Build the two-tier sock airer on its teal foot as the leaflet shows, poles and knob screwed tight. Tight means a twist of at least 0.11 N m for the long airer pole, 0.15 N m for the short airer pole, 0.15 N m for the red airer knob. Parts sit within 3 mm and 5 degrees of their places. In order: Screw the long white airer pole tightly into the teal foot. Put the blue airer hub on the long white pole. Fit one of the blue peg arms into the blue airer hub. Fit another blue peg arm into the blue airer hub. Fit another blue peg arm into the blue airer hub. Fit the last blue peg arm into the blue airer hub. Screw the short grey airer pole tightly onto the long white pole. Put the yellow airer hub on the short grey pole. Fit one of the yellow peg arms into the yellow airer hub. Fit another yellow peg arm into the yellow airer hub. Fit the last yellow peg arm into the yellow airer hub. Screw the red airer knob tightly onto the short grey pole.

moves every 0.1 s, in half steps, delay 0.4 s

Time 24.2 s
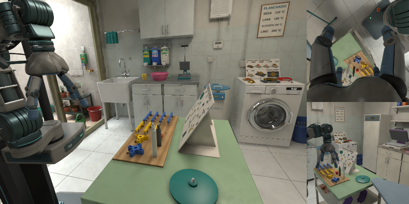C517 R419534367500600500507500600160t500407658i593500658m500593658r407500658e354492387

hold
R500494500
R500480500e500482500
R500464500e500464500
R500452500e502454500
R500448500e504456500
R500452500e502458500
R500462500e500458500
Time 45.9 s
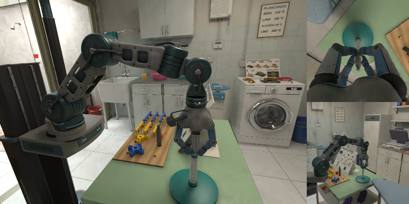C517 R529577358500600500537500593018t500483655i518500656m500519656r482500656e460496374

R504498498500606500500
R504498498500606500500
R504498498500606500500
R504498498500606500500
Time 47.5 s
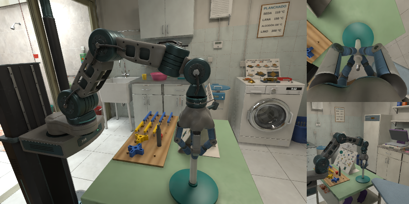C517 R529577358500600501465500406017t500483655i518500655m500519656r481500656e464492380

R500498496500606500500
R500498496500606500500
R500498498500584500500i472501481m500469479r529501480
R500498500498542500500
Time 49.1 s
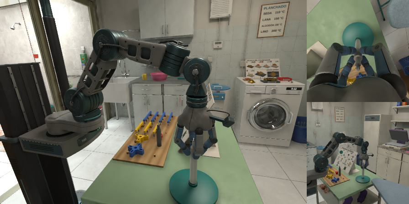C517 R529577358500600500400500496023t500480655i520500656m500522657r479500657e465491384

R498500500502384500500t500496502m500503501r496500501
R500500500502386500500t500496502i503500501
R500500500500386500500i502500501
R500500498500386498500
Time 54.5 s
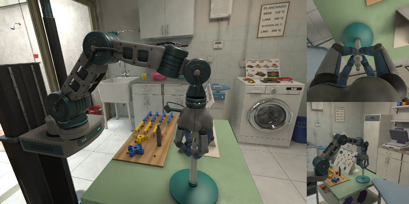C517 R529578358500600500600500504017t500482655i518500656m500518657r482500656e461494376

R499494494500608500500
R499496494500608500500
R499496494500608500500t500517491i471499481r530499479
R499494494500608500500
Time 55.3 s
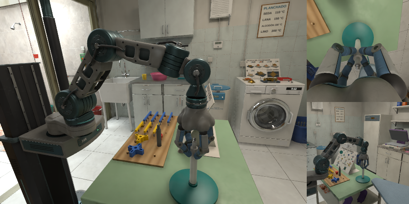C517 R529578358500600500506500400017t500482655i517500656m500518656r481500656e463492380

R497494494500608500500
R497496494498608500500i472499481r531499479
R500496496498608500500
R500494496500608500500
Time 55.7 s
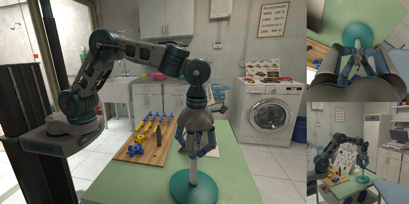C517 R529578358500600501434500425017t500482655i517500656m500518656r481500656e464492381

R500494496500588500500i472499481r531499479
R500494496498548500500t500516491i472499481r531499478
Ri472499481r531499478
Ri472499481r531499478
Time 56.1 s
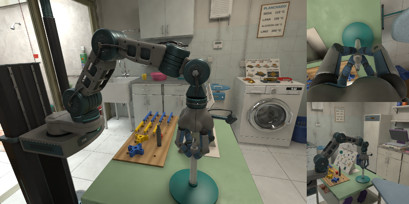C517 R529578358500600501400500493017t500482655i517500656m500518656r481500656e465491383

Ri472499481r531499478
R500494496500498498500t500509496i483499491m500482490r518499490
R500494496500492498500t500501499i498500499m500498499r502500499
R500492496500484500500t500498500i502500500m500502500r498500500
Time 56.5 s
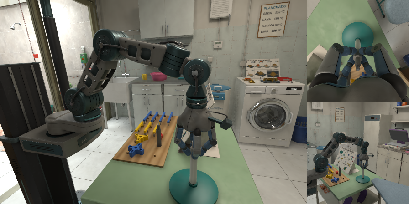C517 R529578358499600500401499513017t500482655i517500656m500518656r481500656e465491384

R500494496500472500500t500496500i504500500m500504500r496500500
R500496498500448500500t500496500i504500500m500504500
R498500502500416500500r499500499
R498502502500394500500t500499500i502500500
R500500502500384500500i502500500m500502500r499500500e492502483
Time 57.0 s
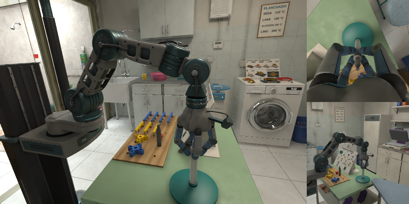C517 R529577357500600500400500505022t500480656i519500656m500521657r478500657e465491384

R500500500500384500500t500498501i503500501m500502500r498500501
R500500500500384500500t500497501i504500501m500503500r497500501
R500500502500384500500t500497501
R500500500500384500500t500498501
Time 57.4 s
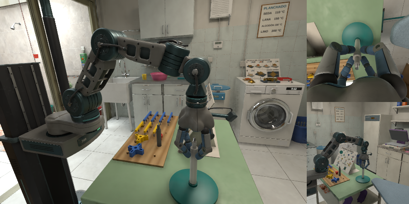C517 R529577357500600500417500444028t500477656i522500656m500524657r476500656e464491382

R500500498502384500500t500498501i502500501
R500500500502384500500r499500500
R500500500500382500500
R500500500500382500500
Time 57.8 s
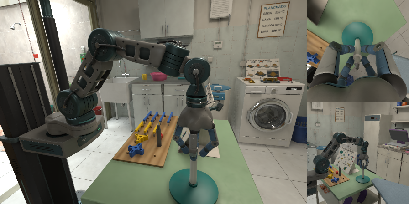C517 R529577358500600500488500401033t500474657i526500657m500527657r474500657e463492379

R500500500500384500500
R500500498500386500500
R498498498500384500500
R498498498500384500500
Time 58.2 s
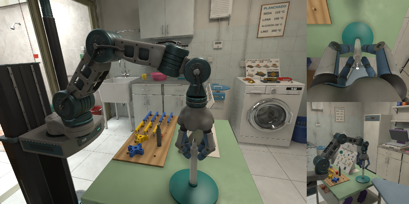C517 R529577358500600500568500426035t500473657i527500658m500527657r473500657e462493377

R500500500500400500500t500511500i489500500m500490500r510500500e495510488
R500500502500432500500t500512500i488500500m500489500r511500500
R500500500500462500500m500489500r511500500
Rt500503498i492500496m500494497r506500497
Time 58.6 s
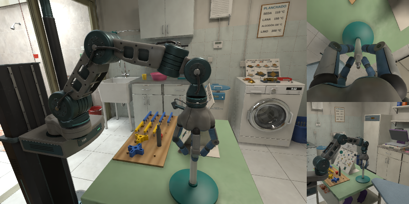C517 R529577357500600500600500503035t500473657i527500658m500527657r473500657e461494376

Rt500508494i483500490m500485491r512500492
Rt500509493i482500489m500484490r513500491
Rt500509494i481500489m500484490r513500492
R500498500500512500500t500512493i476500486m500479488r518500490
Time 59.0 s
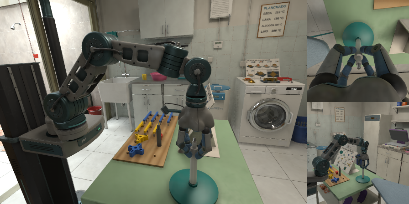C517 R529577358500600500589500545020t500481658i521500659m500520659r482500658e461495374

R500498500500534500500m500479488r518500490
R500498498500554500500
R500498498500560500500t500513493i475500485m500477487r519500489
R500498498500560500500t500515491i472500482m500474484r523500486
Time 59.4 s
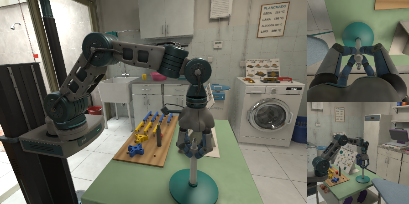C517 R529577358500600500590500545018t500482656i520500657m500519656r483500655e461495375

R500498498500558500500t500517490i469500479m500471481r525500483
R500498498500556500500t500518489i467500478m500470480r527500482
R502498498498556500500
R502498498498554500500m501470480r526500483
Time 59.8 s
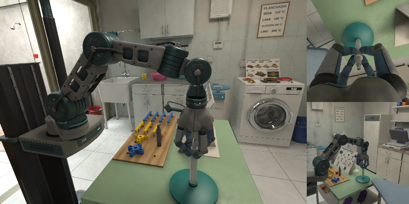C517 R529577358500600501600500508018t500482656i520500657m500519656r483500655e461494375

R502498498500554500500
R502498498500554500500
R502498498500554500500
R502498498500556500500
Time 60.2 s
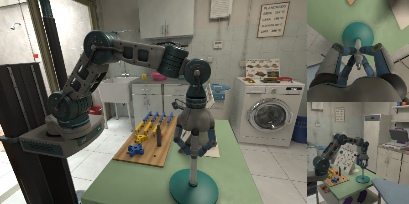C517 R529578358500600500595500468017t500482655i520500657m500519656r483500655e462493376

R502498498500556500500
R502498496498554500500
R502498496498554500500
R502498496500556500500
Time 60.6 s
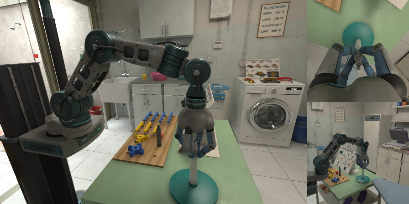C517 R529578358500600501575501434017t500482655i519500657m500519656r483500655e462493377

R502498496500556500500
R502498496500556500500
R502498496500556500500e498500498
R502498496500550500500
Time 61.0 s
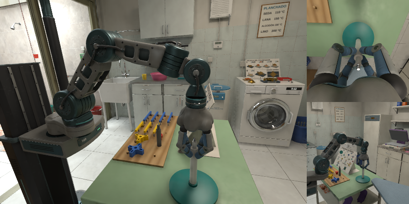C517 R529578358500600500543500410017t500482655i519500657m500519656r483500655e463492379

R500500500500480500500t500518490i468499478m501471481r527499483
hold
Ri467499478m501471480r526499483
Ri468499478m501471481r526499483
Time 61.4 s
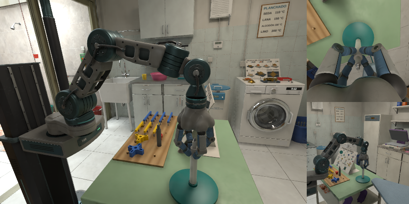C517 R529578358500600501506501400017t500482655i519500657m500518656r483500655e463492379

Ri468499478m501471481r526499483
R500494498i468499478m501471481r526499483
R500484498i468499478m501471481r526499483
R494476501i468499478m501471481r526499483
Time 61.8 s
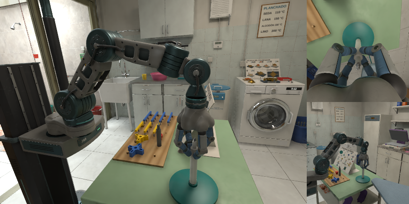C517 R529578358500600501519501402017t500482655i519500657m500518656r483500655e463492379

R480466502498500498500i467499478m501471481r526499483
R462462504t500519489i468500478r528500481
R444464503
R432458502
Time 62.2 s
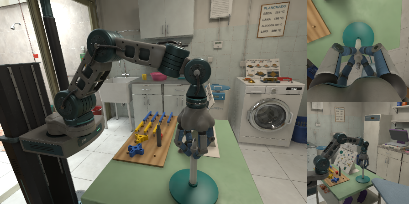C517 R528577358499600501519501402017t500482655i519500657m500518656r483500655e462492379

R426464499
R426472499
R430482499
R440486500
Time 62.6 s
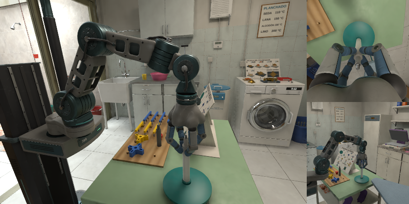C517 R518574358500600500519500402017t500482655i519500657m500519656r483500655e453485380

R448488503
R462494506
R478502506
R490504503
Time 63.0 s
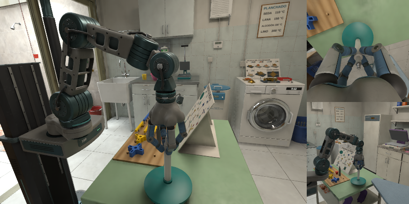C517 R504573358500600500519500402017t500482655i519500657m500519656r483500655e441479381

R496502502
R498496500
R498490500
R498490498
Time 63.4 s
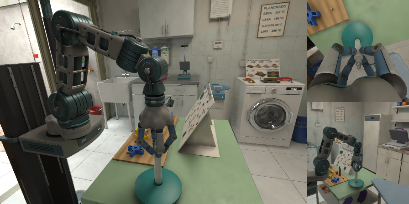C517 R498576358499600500519500402017t500482655i519500657m500519656r483500655e438479381

hold
hold
R498504498t500510495i483500491m500484492r515500492
Rt500500501i499500500m500501500r499500500
R498500498t500498500i502500500m500502500r498500500
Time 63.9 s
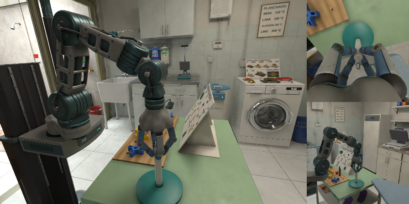C517 R498577359500600500519500402017t500482655i519500657m500518656r483500655e438479381

R500498498t500496500i504500500m500504500r496500500
R498486500500502502500t500492499i509500499m500508500r491500500
R496468500500506502500t500490500i509500500m500509501r489500501
R496444502500510500500t500492501r491500501
R498428502500514500500t500494502i505500501m500506501r493500502
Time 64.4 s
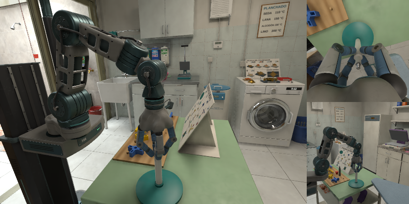C517 R499577359500600500519500402022t500480656i521500657m500520656r480500656e438479381

R498426504500518502500
R495434511502520502500t500495500i506500500m500507500r494500500
R485456530502520502500t500496500m500506500r495500500
R471482551500520502500t500495500i505500500m500506500r495500500
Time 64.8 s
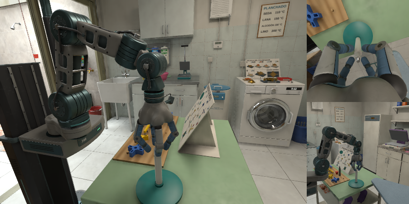C517 R498568358501600499513499401040t500470656i530500657m500529657r470500657e434477383

R461512574500518502500t500494500i506500500m500506500r494500500
R454536589500518500500t500494500i506500500m500506500r494500500
R451554597500520500500t500494500i507500500m500507500r493500500
R449564599500520500500t500495500i506500500m500506500r494500500
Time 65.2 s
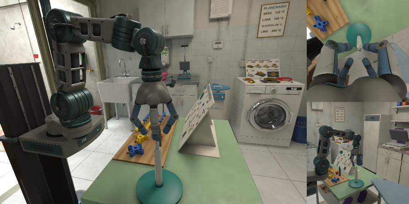C517 R496557363500600500499500400052t500465657i535500657m500535657r465500657e428475388

R449570597500520502500t500494500i507500500m500507500r493500500
R452570589502518502500t500495500r494500500
R464558570502514500500t500493500i507500500m500507500r493500500
R474546549502512500500
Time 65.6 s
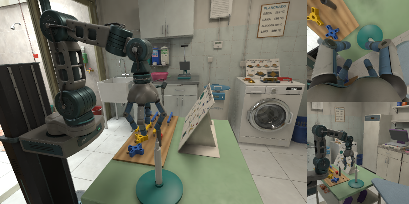C517 R486565382500600499484500401066t500458657i542500658m500542657r458500657e419475396

R480538538502510500500e506498483
R481540536502512500500t500495500i506500500m500506500r494500500e520496454
R479550536500516500500r495500500e534498453
R481554534500518500500t500493500i508500500m500508500r492500500e542500474
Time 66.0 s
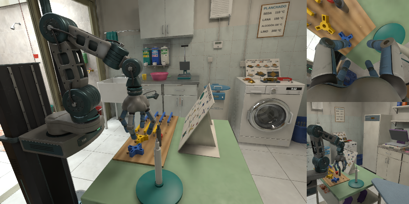C517 R477579399500600499472499404079t500451657i549500658m500549657r451500657e416475401

R485550528502518500500e539504492
R490542517502514500500t500496500m500504500e534504501
R495532507502510500500
R500520502
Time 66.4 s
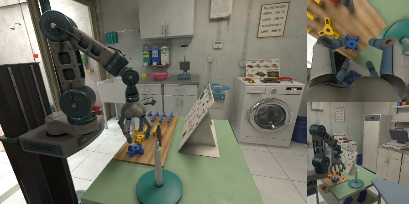C517 R473589406500600499462499407090t500445657i555500658m500555657r445500657e423475393

hold
R500502500
hold
hold
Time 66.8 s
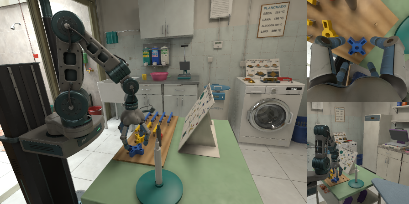C517 R471597409500600500453499411099t500441657i559500658m500559657r441500657e429476394

hold
hold
hold
R500502500
hold
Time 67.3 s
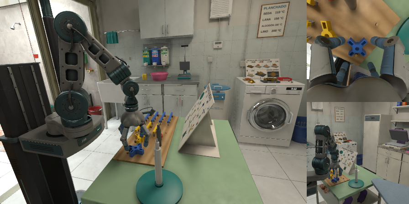C517 R471598410500600500454500411100t500441657i559500658m500559657r441500657e430476394

R500502500
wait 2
R500516502500502500500e514506497
R498532504e528512501
R498538502e533514507
R500536502e531514507
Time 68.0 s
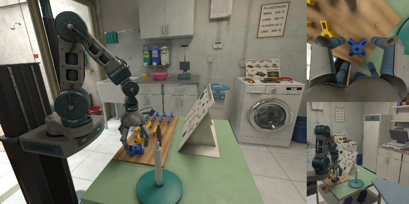C517 R471598410500600500454500411100t500441657i559500658m500559657r441500657e430476395

R500528500e522514504
R500520500t500506500i494500500m500494500r506500500e514510503
R500510500t500512500i488500500m500488500r512500500e506506499
R500504500t500512500i488500500m500488500r512500500e500506496
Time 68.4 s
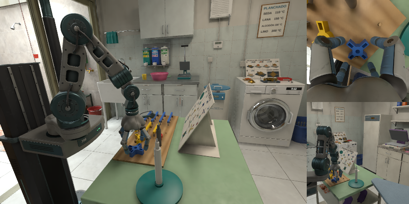C517 R471605410500600500453500412100t500441657i559500658m500559657r441500657e437479396

Rt500502500i497500500m500497500r503500500e500504498
Rt500507499i488500498m500488498r512500498
Rt500515496i477500494m500477494r522500494
Rt500520495i471500492m500470492r529500492
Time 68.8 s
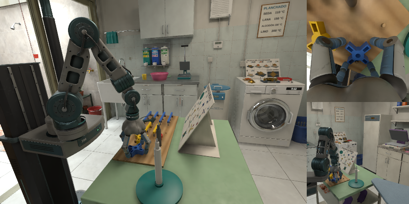C517 R471608410500600500453500412085t500448657i553500658m500553657r447500658e439481396

Rt500518495i472500492
hold
hold
R498482500
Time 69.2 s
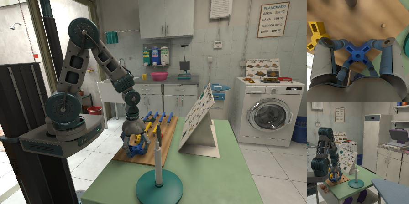C517 R471608410500600500453500412079t500451657i549500657m500549657r451500657e439481396

R500462498t500517496e460490478
R501440494500502498500e438486466
R507422485e434484462
R515408472500504500500e434484460
R524400456500506502500
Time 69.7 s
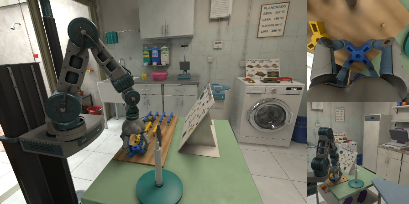C517 R471606410500600500453500412078t500452657i549500657m500549657r451500657e435479394

R532400439500508502500
R541404426500508500500
R544412417500506500500
R546418411498506502500
